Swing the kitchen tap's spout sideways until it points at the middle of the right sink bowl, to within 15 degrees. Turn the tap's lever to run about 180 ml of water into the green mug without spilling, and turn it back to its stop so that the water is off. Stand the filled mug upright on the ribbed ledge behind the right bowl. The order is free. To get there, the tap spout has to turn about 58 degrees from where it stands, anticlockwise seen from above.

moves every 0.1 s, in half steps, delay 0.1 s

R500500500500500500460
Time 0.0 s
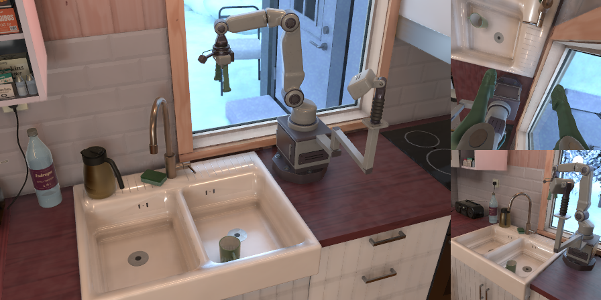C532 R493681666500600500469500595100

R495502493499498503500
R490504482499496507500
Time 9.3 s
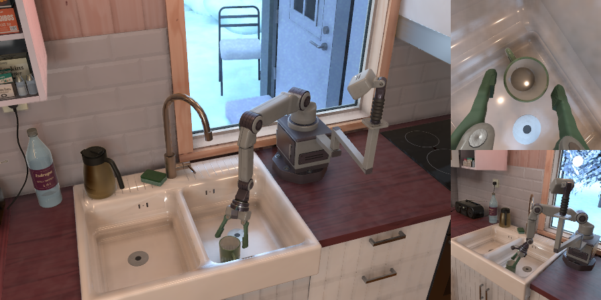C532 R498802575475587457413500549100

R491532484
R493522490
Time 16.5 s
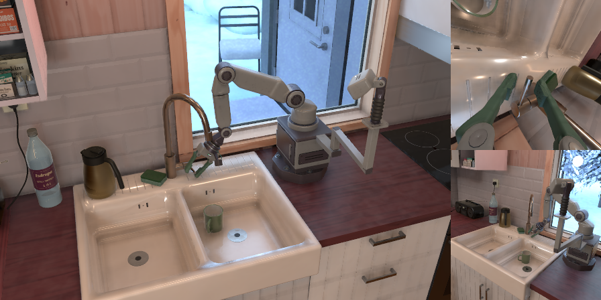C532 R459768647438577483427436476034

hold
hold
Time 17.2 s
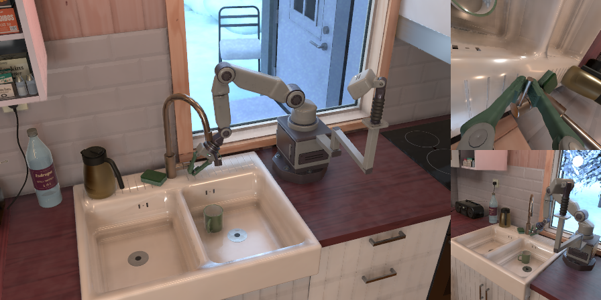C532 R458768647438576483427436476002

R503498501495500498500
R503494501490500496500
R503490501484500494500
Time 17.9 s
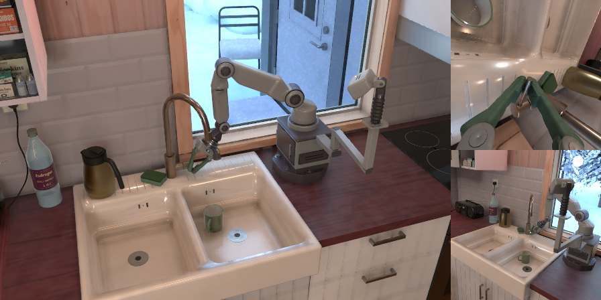C532 R458766647443576469423437488002

R502490504488500497500
hold
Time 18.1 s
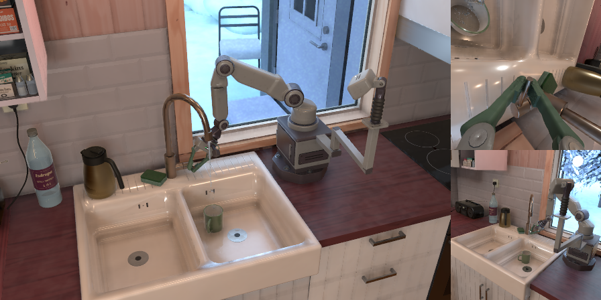C532 R458765647444575463422438492002

hold
hold
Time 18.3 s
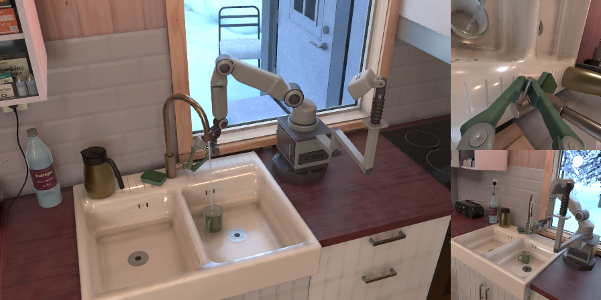C532 R458764647445574463422438493002

hold
hold
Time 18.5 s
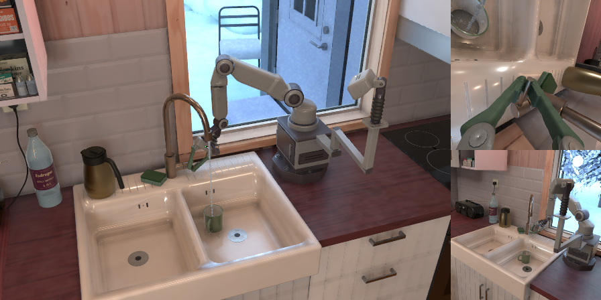C532 R458764647445574463422438493002

hold
hold
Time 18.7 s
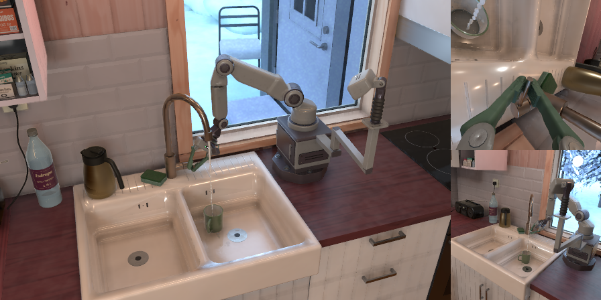C532 R458764647445574463422438493002

hold
hold
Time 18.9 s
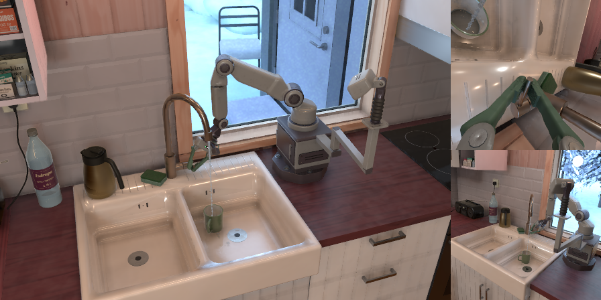C532 R458764647445574463422438493002

hold
hold
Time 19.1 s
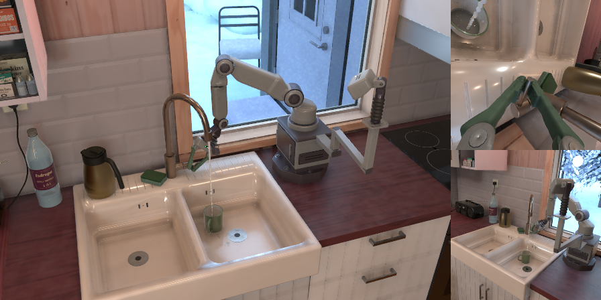C532 R458764647445574463422438493002

hold
hold
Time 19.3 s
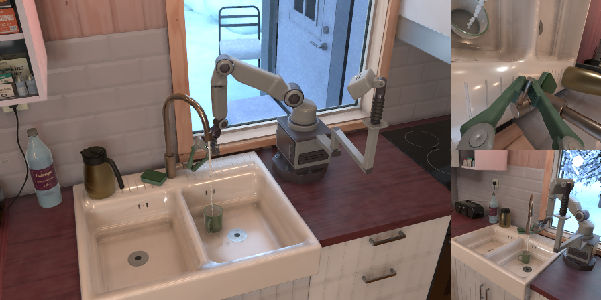C532 R458764647445574463422438493002

hold
hold
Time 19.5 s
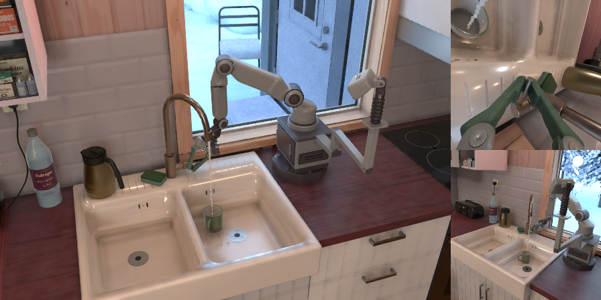C532 R458764647445574463422438493002

hold
hold
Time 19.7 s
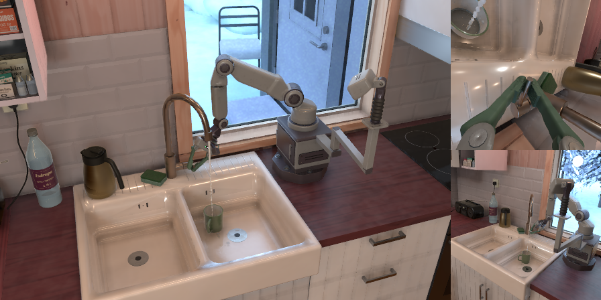C532 R458764647445574463422438493002

hold
hold
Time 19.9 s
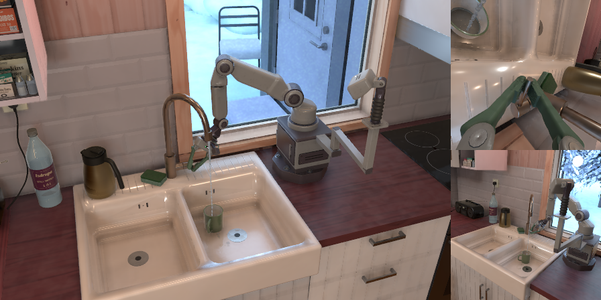C532 R458764647445574463422438493002

hold
hold
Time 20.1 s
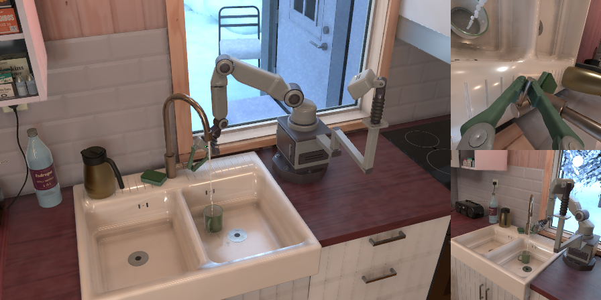C532 R458764647445574463422438493002

hold
hold
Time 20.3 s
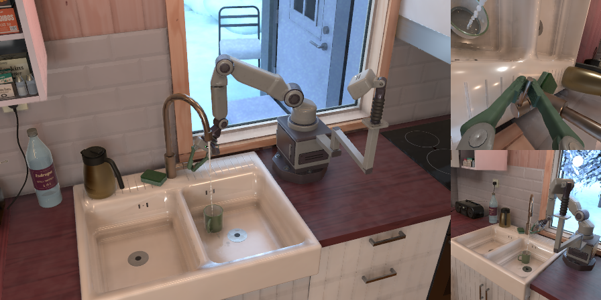C532 R458764647445574463422438493002

hold
hold
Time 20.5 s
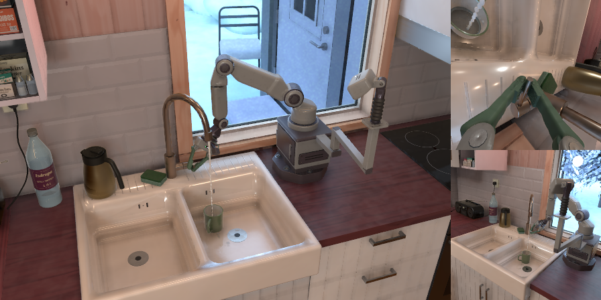C532 R458764647445574463422438493002

hold
hold
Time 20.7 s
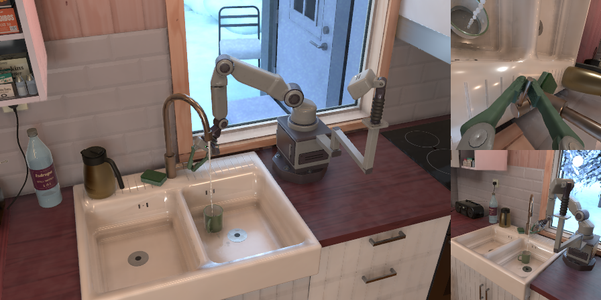C532 R458764647445574463422438493002

hold
hold
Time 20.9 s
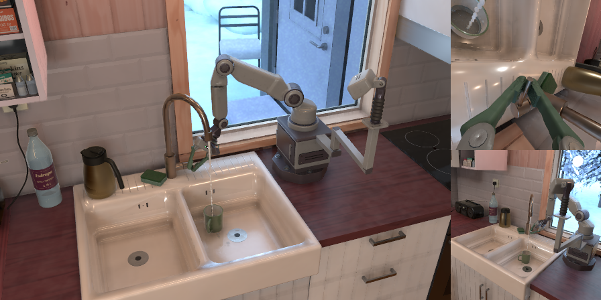C532 R458764647445574463422438493002

hold
hold
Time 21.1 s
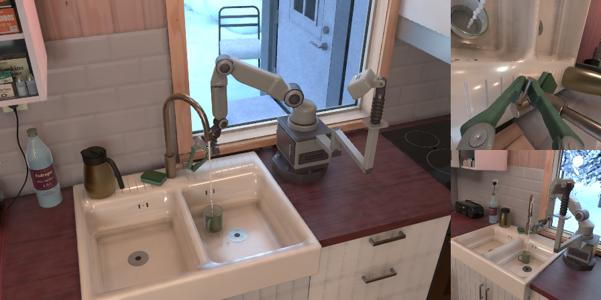C532 R458764647445574463422438493002

hold
hold
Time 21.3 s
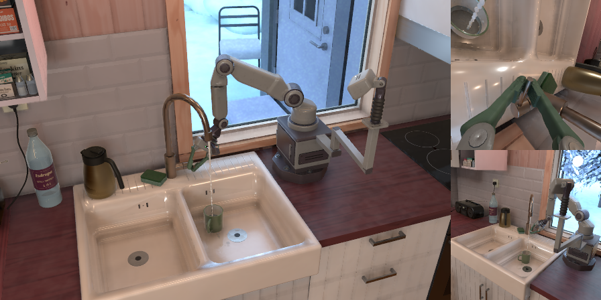C532 R458764647445574463422438493002

hold
hold
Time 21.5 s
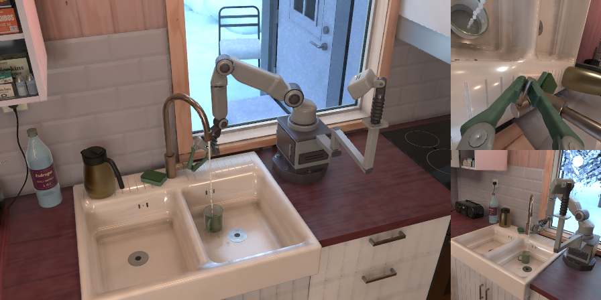C532 R458764647445574463422438493002

hold
hold
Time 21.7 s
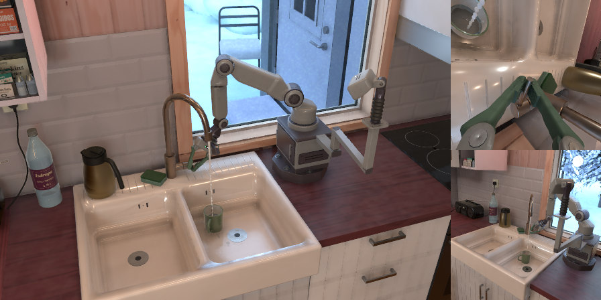C532 R458764647445574463422438493002

hold
hold
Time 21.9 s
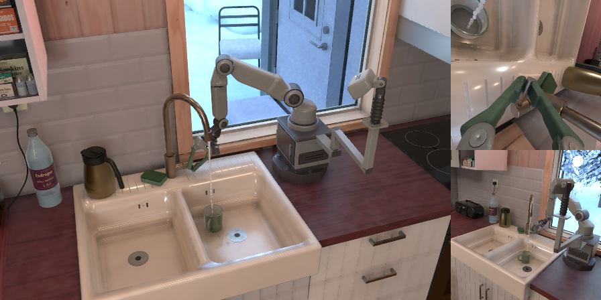C532 R458764647445574463422438493002

hold
hold
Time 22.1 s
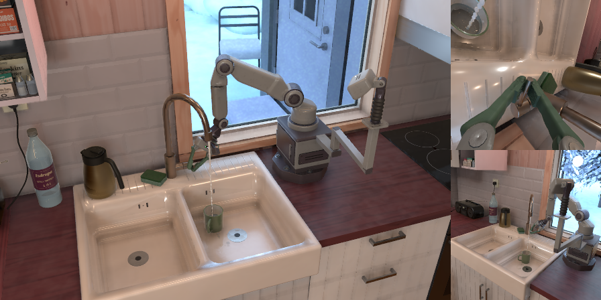C532 R458764647445574463422438493002

hold
hold
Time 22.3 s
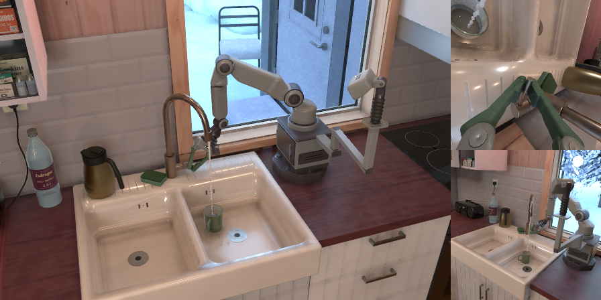C532 R458764647445574463422438493002

hold
hold
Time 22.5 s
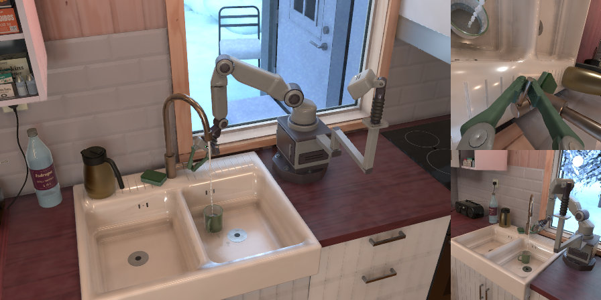C532 R458764647445574463422438493002

hold
hold
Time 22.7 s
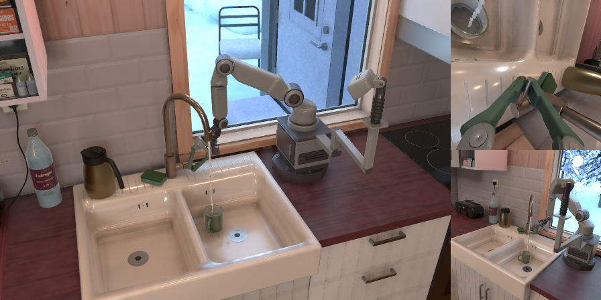C532 R458764647445574463422438493002

hold
R503500501502500499500
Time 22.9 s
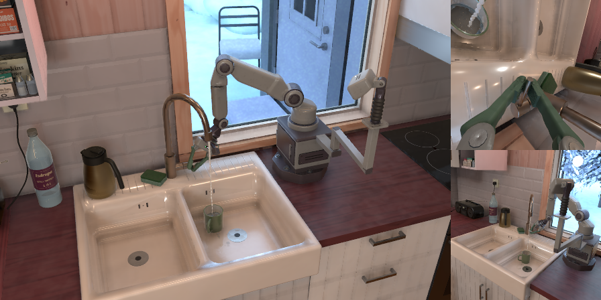C532 R458764647445574463422438493002

R503502501505500502500
R503506501512500503500
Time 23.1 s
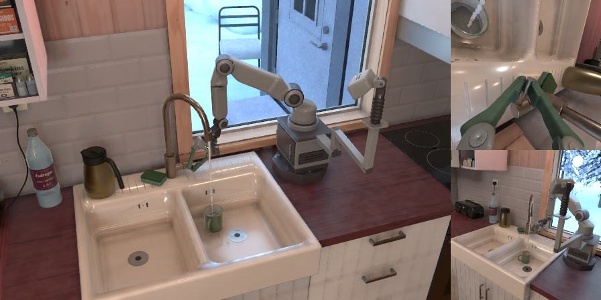C532 R458764647444575463422438492002

R504510500519500505500
R504514498525500507500
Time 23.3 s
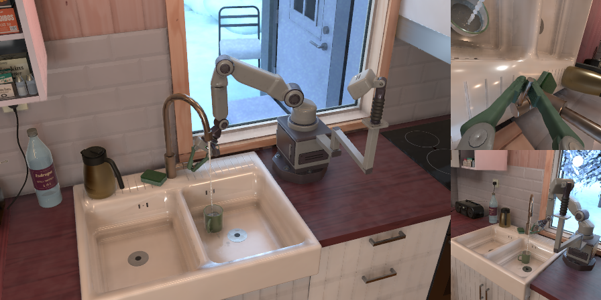C532 R458765647443575467423437489002

R504518498527500508500
R504518500527500508500
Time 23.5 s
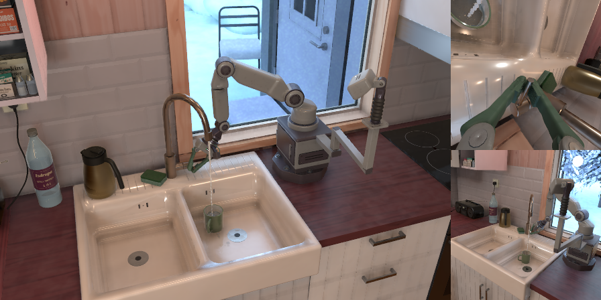C532 R458766647440576475425436483002

R504518500527500506500
R503516503521500504500
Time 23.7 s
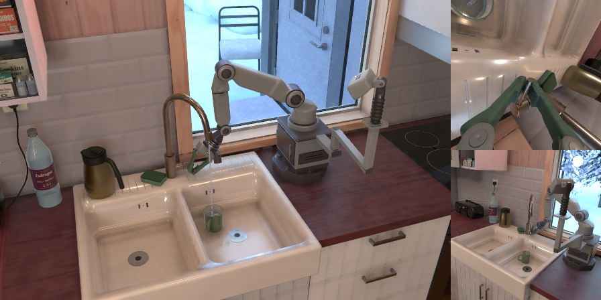C532 R458768647438576483427435477002

R503512503514500503500
R503508503510500502500
